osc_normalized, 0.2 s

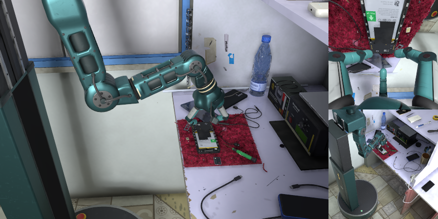R 444 130 61, -4 39 -92, -89 41 21, 56, tips 0 -36 142, 32 18 142, -31 18 142. Camera 280 -698 628, 3 84 -54, 100 -5 -2

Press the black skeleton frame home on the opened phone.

[-0.001, 0.025, -0.017, 0.000, 0.000, 0.000, 0.30, 0.000, 0.007, -0.009, -0.008, -0.005, -0.011, 0.004, -0.004, -0.007]
